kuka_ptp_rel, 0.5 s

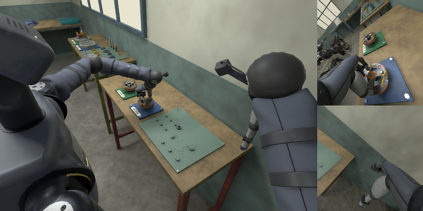R joints 100 60 -62 110 -101 99 -133, 505 -275 356, 0 0 -100, 100 0 0, 96, tips 15 -12 123, 21 106 124, 4 106 125, -13 107 122, -28 104 102. L joints 89 47 -102 85 67 -106 140, 552 387 68, 0 0 -100, 21 -98 0, 19, tips 18 -23 106, 17 -70 108, 6 -44 65, -10 -43 57, -22 -41 52. Torso joints 699. Base. Camera 131 -389 672, 45 67 -60, 83 -56 0

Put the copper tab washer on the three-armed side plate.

R: PTP_REL {A1 0.02, A2 0.16, A3 0.07, A4 0.13, A5 0.09, A6 0.01, A7 0.00}
L: PTP_REL {A1 -0.53, A2 -0.06, A3 -0.02, A4 -0.02, A5 -0.27, A6 0.37, A7 0.30}
L: GRIP(13.5)
L: SET_thumb({thumb_x 0.0, thumb_y -1.5, thumb_z -0.4})
L: SET_middle({middle_x 0.0, middle_y 0.1, middle_z 0.7})
L: SET_ring({ring_x 0.4, ring_y -0.6, ring_z 1.3})
L: SET_little({little_x -0.4, little_y 0.0, little_z 1.1})
